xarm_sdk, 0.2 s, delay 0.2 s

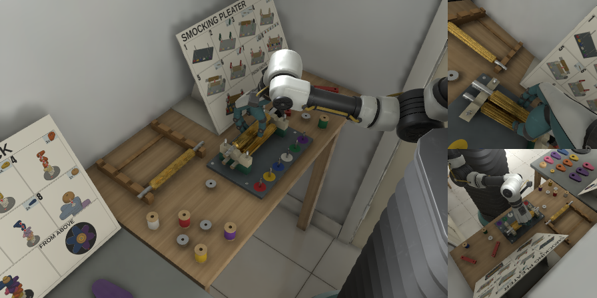R 432 -373 67, -19 10 -98, 83 -52 -21, 35, tips 15 21 124, 24 71 126, 6 72 125, -10 41 63, -22 39 58. Base. Camera 447 419 789, 5 -70 -71, -99 -11 3
arm.set_servo_cartesian([432.1, -373.2, 67.5, -167.8, 1.0, 58.2])
arm.set_gripper_position(311)
arm.move_thumb(15.1, 21.5, 124.3)
arm.move_index(23.8, 71.4, 125.5)
arm.move_middle(5.9, 71.8, 125.1)
arm.move_ring(-10.0, 41.1, 63.3)
arm.move_little(-21.7, 39.5, 58.0)
base.move(0.0, 0.0, 0.0)

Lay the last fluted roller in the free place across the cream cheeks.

arm.set_servo_cartesian([433.4, -373.6, 76.4, -167.8, 1.0, 58.2])
arm.set_gripper_position(313)
arm.move_thumb(14.7, 21.0, 124.4)
arm.move_index(23.8, 72.1, 125.5)
arm.move_middle(5.9, 72.6, 125.1)
arm.move_ring(-10.0, 40.5, 65.4)
arm.move_little(-21.5, 39.2, 59.5)
